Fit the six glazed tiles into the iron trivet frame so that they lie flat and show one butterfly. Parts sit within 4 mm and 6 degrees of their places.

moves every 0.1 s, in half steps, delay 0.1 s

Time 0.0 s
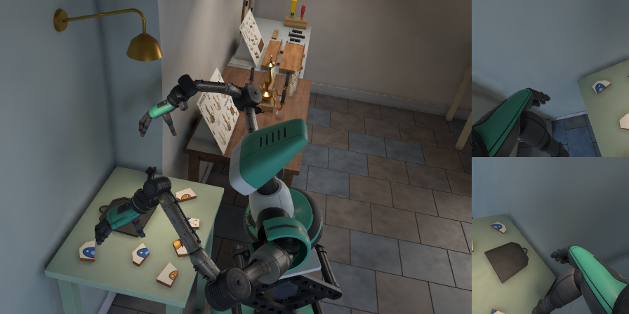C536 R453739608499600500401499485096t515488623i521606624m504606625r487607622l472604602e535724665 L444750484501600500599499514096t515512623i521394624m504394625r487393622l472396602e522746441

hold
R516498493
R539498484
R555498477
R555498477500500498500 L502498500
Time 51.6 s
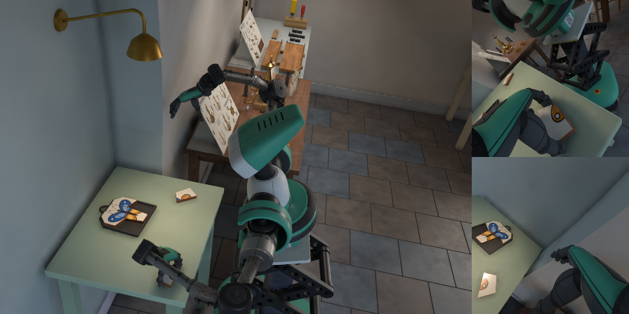C536 R476739641500600500400500508096t515488623i521606624m504606625r487607622l472604602e563726686 L476819508501600500449501414079t515500625i523406626m506407625r490460566l478461560e529768445

Lt500496500i500504500m500505500
Lt500501500i500504500m500499500
Li500504500
Li500504500
Li500504500
Li500499500
Lt500487501i500504500m500506500r500499499l501500499
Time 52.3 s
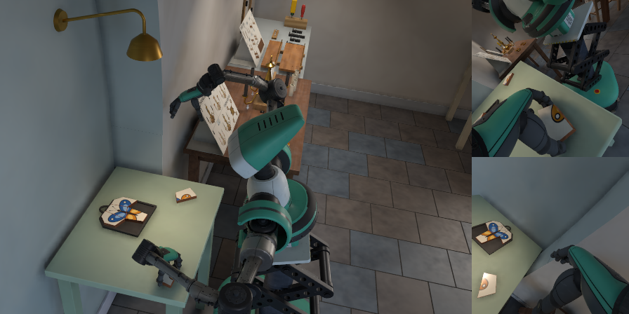C536 R476739641500600500400500508096t515488623i521606624m504606625r487607622l472604602e563726686 L476819508501600500449501414075t515500624i523413626m506408625r490460566l478461560e529768445

Lt501474500i500510500m500512499r500500497l501500497
Lt502466497i499516499m500516498
L502492500r500500497l501500497
L502476500i499517499m499517498r500500497l501500497
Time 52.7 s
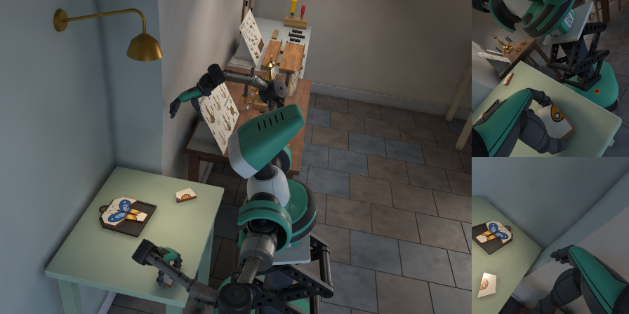C536 R476739641500600500400500508096t515488623i521606624m504606625r487607622l472604602e563726686 L476819508501600500449500414069t516496625i524414626m507409625r490460563l479461557e529768445

L497464506500494500500r500500497
L488460517500484500500r500500497l500500498
L477464532498470500500r500500497l500500498
L466472547498456500500
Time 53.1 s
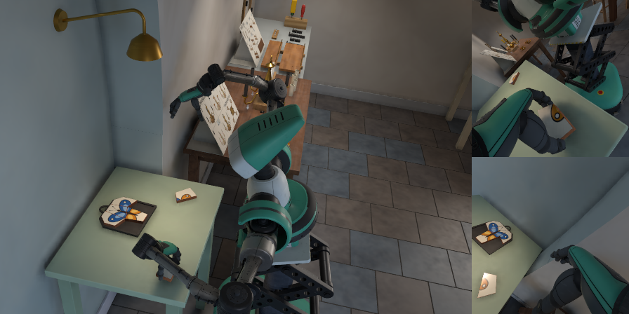C536 R476739641500600500400500508096t515488623i521606624m504606625r487607622l472604602e563726686 L474811512501600499459500409069t516496625i524414626m506410625r491460559l479461554e528767445

L458482558498446502500
L452486566498438502500t501468497m500516498r499499498l500499499
L450490568498436502500e473492510
L449492570498434502500
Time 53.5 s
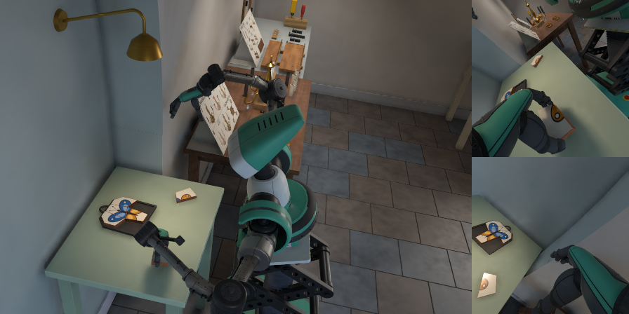C536 R476739641500600500400500508096t515488623i521606624m504606625r487607622l472604602e563725686 L465809525502600497500497400069t516496625i524414626m506410625r490460557l479460552e522766447

L449492570498434502500r500499499l500499499
L449496570498434500500
L448498567498434500500
L448502567498434502500r500498499l500499499e440484537
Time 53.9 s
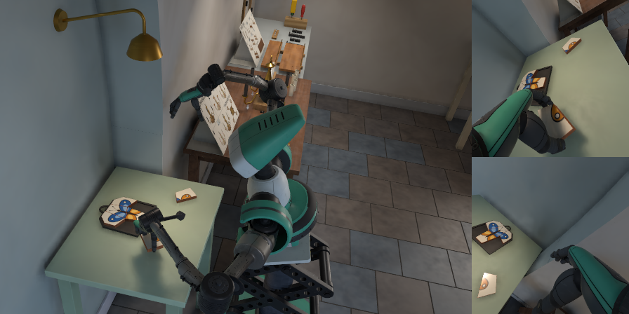C536 R476739641500600500400500508096t515488623i521606624m504606625r487607622l472604602e563725686 L456808537504600496540495408069t516496625i524414626m506410625r490459557l478459551e515765451

L449504570498434502500
L449504570498434500500
L450506566498438500500
L452508560498442500500
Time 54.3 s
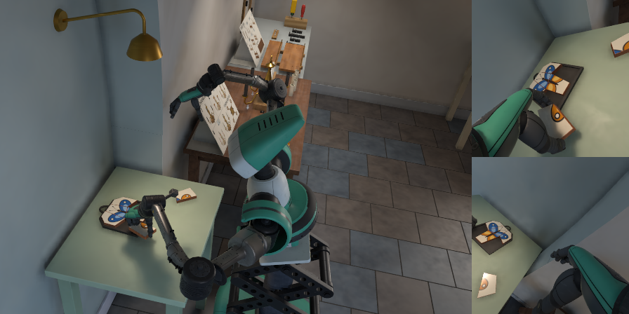C536 R476739641500600500400500508096t515488623i521606624m504606625r487607622l472604602e563725686 L444809553508600497580492440069t516496625i524414626m506410625r490457556l478458550e498762464

L463506549498452500500
L475504534498466500500
L484502519500480502500
L493500505500492502500
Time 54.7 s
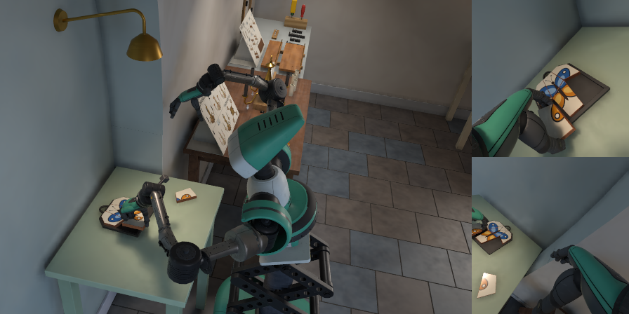C536 R476739641500600500400500508096t515488623i521606624m504606625r487607622l472604602e563725686 L438811561509600498592491463069t516496625i524414626m506410625r490457556l478458550e490761474

hold
hold
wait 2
L500504498
L500508498502502498500
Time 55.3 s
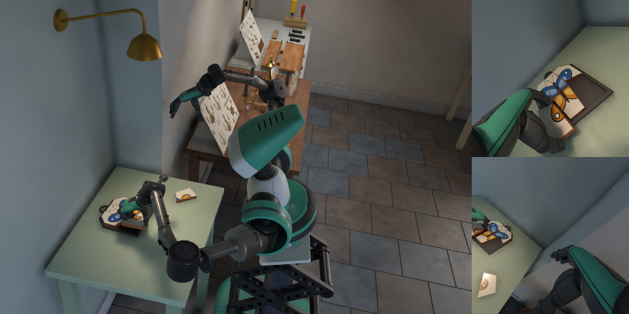C536 R476739641500600500400500508096t515488623i521606624m504606625r487607622l472604602e563725686 L438811561509600498593491464069t516496625i524414626m506410625r490457556l478458550e490761474

L500514498
L498516498
L500518498
L500514500e500498500
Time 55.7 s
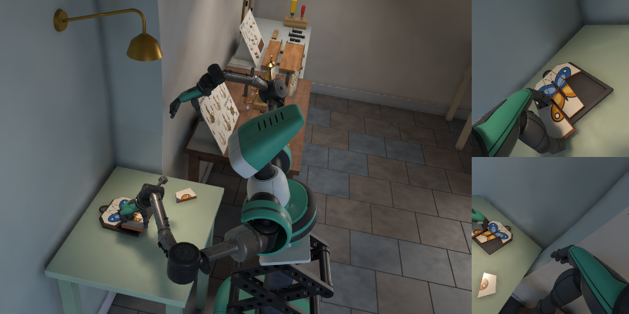C536 R476739641500600500400500508096t515488623i521606624m504606625r487607622l472604602e563725686 L438813561510600499592491463069t516496625i524414626m506410625r490457556l478458550e490762474

L500510500
L498504498
hold
L500500498
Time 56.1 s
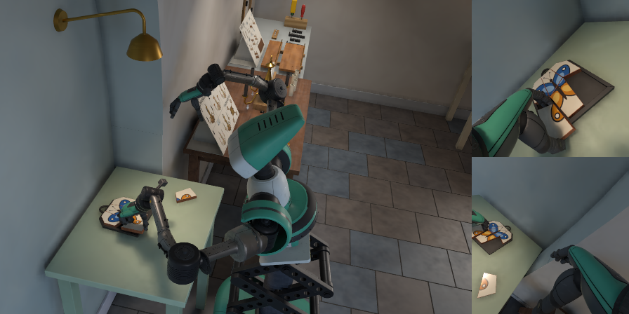C536 R476739641500600500400500508096t515488623i521606624m504606625r487607622l472604602e563726686 L438816560510600499592491463069t516496625i524414626m506410625r490457556l478458550e491763473

Lt500468497
hold
hold
Lt500484500i499508500m500508500
Lt501500500i500500501m500501500
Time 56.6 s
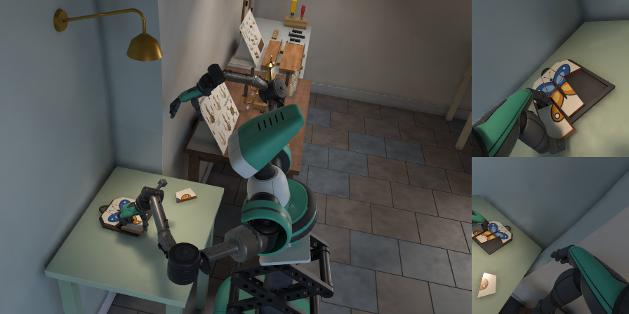C536 R476739641500600500400500508096t515488623i521606624m504606625r487607622l472604602e563725686 L438816560510600499592491463071t515497625i524414626m507409626r490457556l478458550e491763473

Lt500501500i500499500m500499500
Lt500501500i500499500m500499500
Lt500501501i500498500m500498500
Lt500502500i500497500m500497500
Lt500503500i500497500m500497500
Li500494500m500497500r500501502l500501502
Lt500501500r500501504l500501503
Lr500503505l501502506
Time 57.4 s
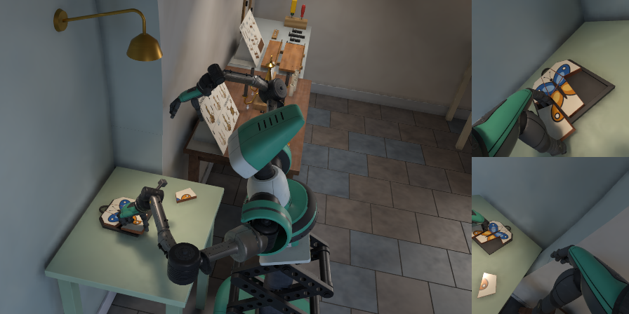C536 R476739641500600500400500508096t515488623i521606624m504606625r487607622l472604602e563725686 L438816560510600499592491463081t515502625i524407626m507404626r490458557l478459551e491763473

Li500498499r500501506l501501503
Lt500500499
Lr500500504l500500502
L502498500501500506500
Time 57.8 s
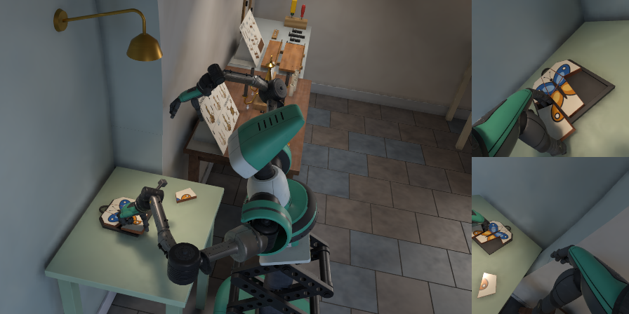C536 R476739641500600500400500508096t515488623i521606624m504606625r487607622l472604602e563725686 L438816560510600499592491463082t515501625i524404625m507404626r490459563l479460555e491763473

L504494498505500516500t500501500r500500502
L504492498508500523500l500500502
L504490498510500523500
L500494500508500517500
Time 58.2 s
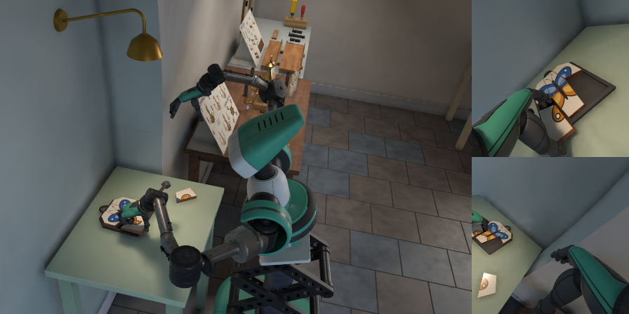C536 R476739641500600500400500508096t515488623i521606624m504606625r487607622l472604602e563725686 L438815560498600503593503463084t515502624i524404625m507404626r490460566l478460558e494764469

L490498501
L484500505502500502500
L479498506l501501501
L482498504
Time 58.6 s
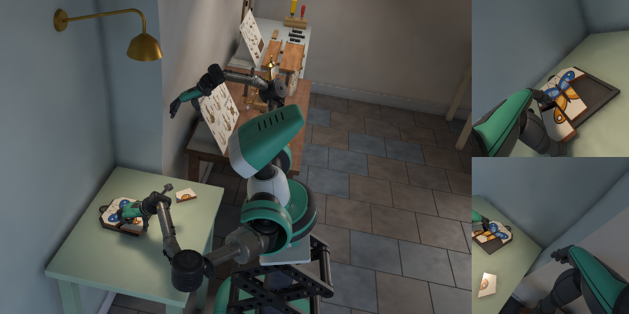C536 R476739641500600500400500508096t515488623i521606624m504606625r487607622l472604602e563725686 L436814561492600506592509463084t515503624i524404625m507404626r490460566l478460559e494765469

L484498505
L488500503
L490500503
hold
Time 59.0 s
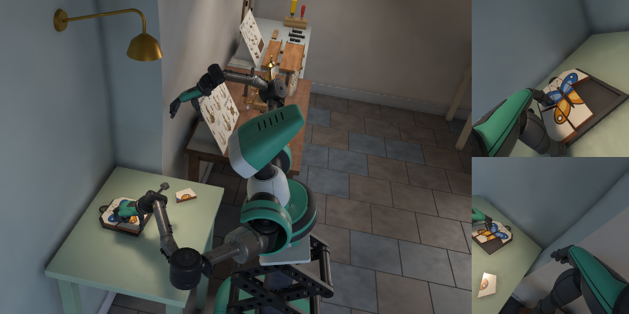C536 R476739641500600500400500508096t515488623i521606624m504606625r487607622l472604602e563725686 L432814562492600506592509463084t515503624i524404625m507404626r490460566l479461560e492765471

hold
hold
hold
hold
hold
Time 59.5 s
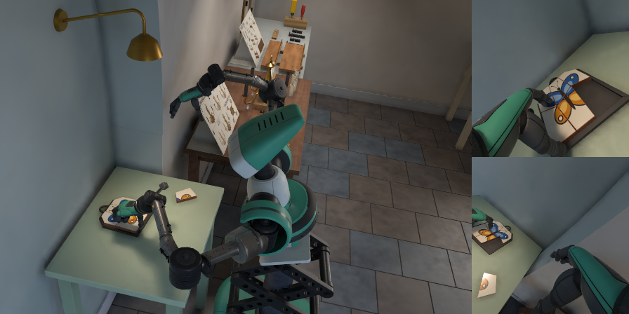C536 R476739641500600500400500508096t515488623i521606624m504606625r487607622l472604602e563725686 L432814562492600506592509463084t515503624i524404625m507404626r490460566l479461560e492765471

R507508517 L500486500t500504500i500496500m500496500
R515520537 L502474502
R526536569 L513468515498494500500
R534546589 L529470533498486500500e481478528
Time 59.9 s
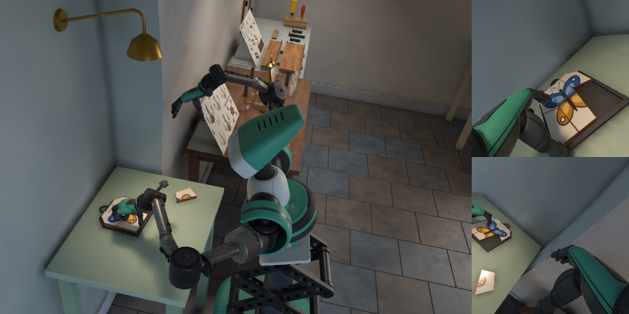C536 R479743648500600500400500508096t515488623i521606624m504606625r487607622l472604602e565735691 L432810563492600506593509464091t515507624i524400625m507400626r490460566l479461560e491763472

R535550596 L549480557498474498500e467478551
R532548587 L563488576498466496500e457478574
R524538566 L576496589498460496500e448484604
R516526544 L580500594498456496500e450484626
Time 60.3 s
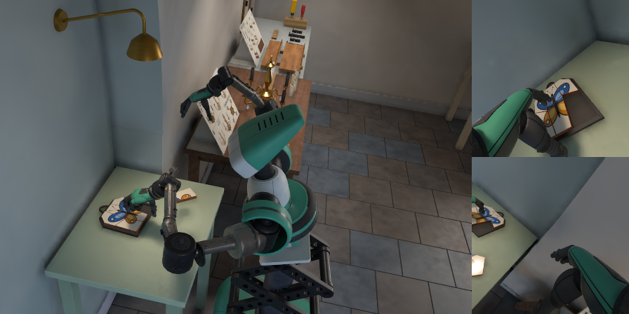C536 R486753666499600499400499508096t515488623i521606624m504606625r487607622l472604602e561764698 L445807577493600503599507486092t515507624i524400625m507400626r490460566l479461560e484759487

R508512521 L584508596499456494500e459494641
R503502506 L583510598499456494500e472498648
L585516598499456494500e490486656
R502500500 L584520596499456494500e508466651
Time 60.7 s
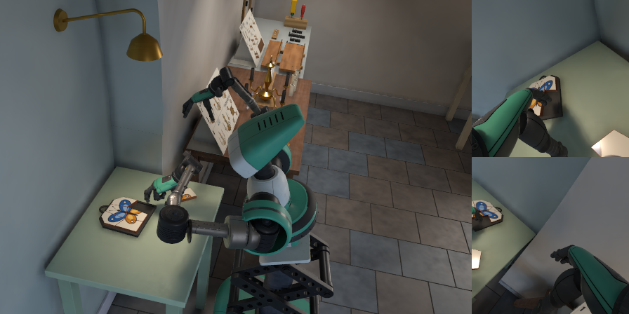C536 R487754668500600500400500508096t515488623i521606624m504606625r487607622l472604602e559768698 L463810597497600500598503518092t515507624i524400625m507400626r490460566l479461560e478757517

L576520587500458496500e521476641
L567520576500464496500e525504617
L551516557500474496500e521518580
L533510537502484498500e516514550
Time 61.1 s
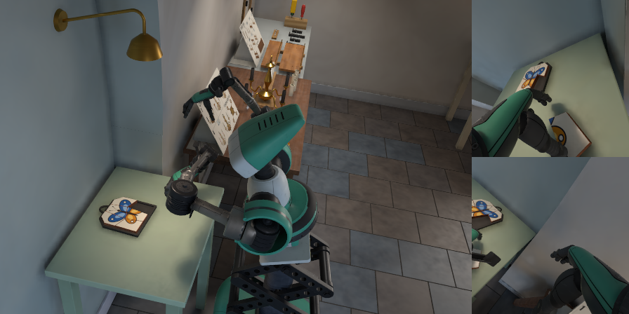C536 R487754669500600500400500508096t515488623i521606624m504606625r487607622l472604602e559768698 L476813611499600499591501541092t515507624i524400625m507400626r490460566l479461560e482755537

L517506516502492498500
L506500505
L500498500500500500500
hold
hold
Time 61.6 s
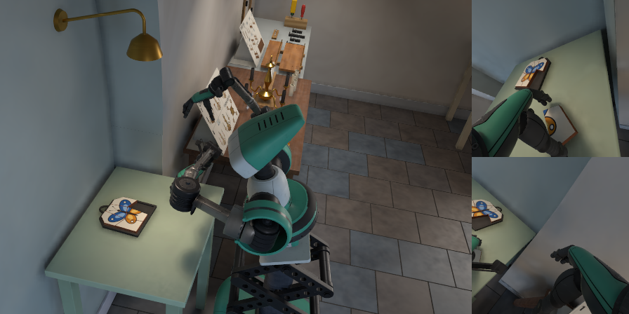C536 R487754669500600500400500508096t515488623i521606624m504606625r487607622l472604602e559768698 L479814615500600500589500546092t515507624i524400625m507400626r490460566l479461560e484757544

hold
L498506500
L496512502500500498500
L498518502
L498518500
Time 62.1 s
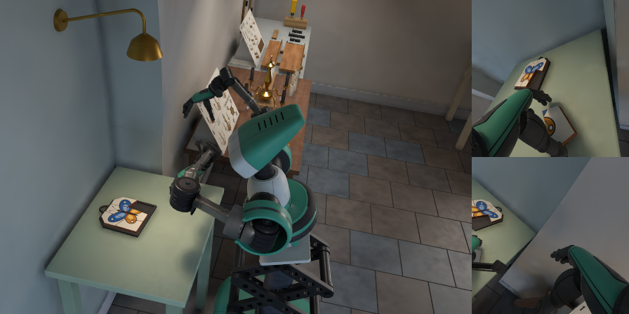C536 R487754669500600500400500508096t515488623i521606624m504606625r487607622l472604602e559768698 L479815615500600500589500546092t515507624i524400625m507400626r490460566l479461560e484758544

L500516500
L500512500
hold
hold
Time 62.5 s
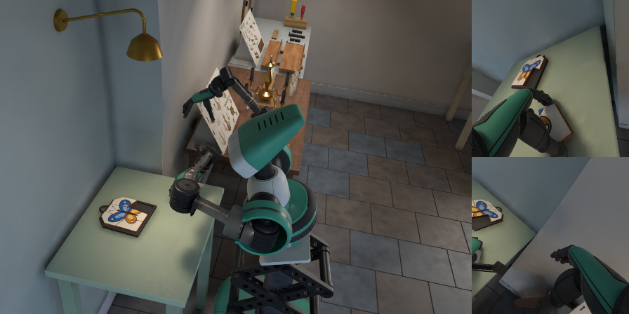C536 R487754669500600500400500508096t515488623i521606624m504606625r487607622l472604602e559768698 L478819615501600500589499546092t515507624i524400625m507400626r490460566l479461560e484759545

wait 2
Lt500497500i500504500m500502500
Lt500495500i500506500m500504500
Lt500495500m500504500
Lt500495500i500505500m500504500
Lt500495500i500506500m500505500
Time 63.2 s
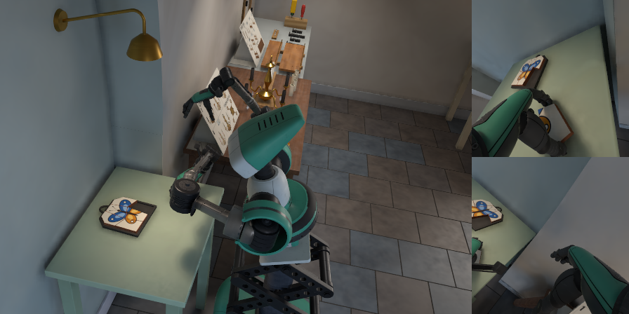C536 R487754669500600500400500508096t515488623i521606624m504606625r487607622l472604602e559768698 L478819615501600500589499546081t515501624i524406625m507404626r490460566l479461560e484759545

Lt499500500i500506500
Lt500501500i500506500m499500500
Li500506500m500499500
Lt500498500i500501500m500501500
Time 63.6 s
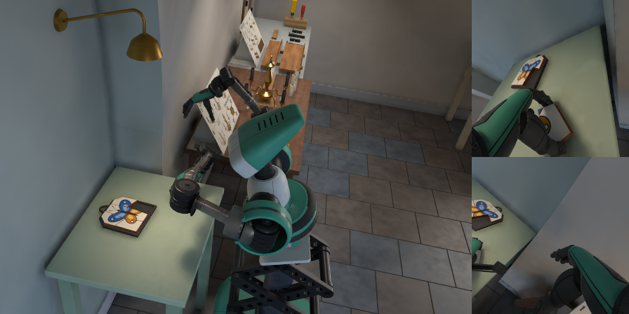C536 R487754669500600500400500508096t515488623i521606624m504606625r487607622l472604602e559768698 L478819615501600500589499546077t515502624i524412625m506406626r490460566l479461560e484759545

Lt500485501i499505500m500507499r500500499l500499499
Lt501472500i499511500m500513499r500500497l500500497
Lt502465497i499516499m500516498
L500496498t502466497i499517499r500500497l501500497
L500484498i499518499m499517498r500500497l501499497
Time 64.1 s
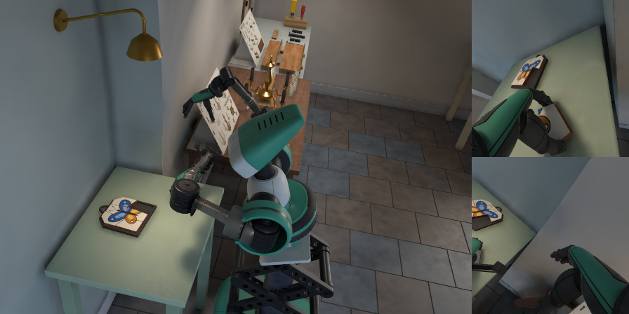C536 R487754669500600500400500508096t515488623i521606624m504606625r487607622l472604602e559768698 L478819615501600500589499546072t515498625i524413625m507408625r490460563l479461557e484759545

L498468498500502500500
L487460489500510500500t501467497r500500497l500500498
L470458475500522498500r500500497l500500498
L444462455502540496500e478470412
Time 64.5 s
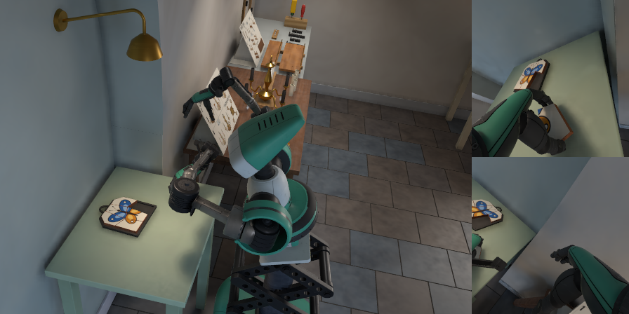C536 R487754669500600500400500508096t515488623i521606624m504606625r487607622l472604602e559768698 L476813614501600500591499542072t515498625i524413625m506408625r491460560l479460554e484757542

L423470437503554494500e477474377
L408482425503564494500r499499498l500499498e483490356
L405494423501568494500e495504357
L410504425500566496500e506516372
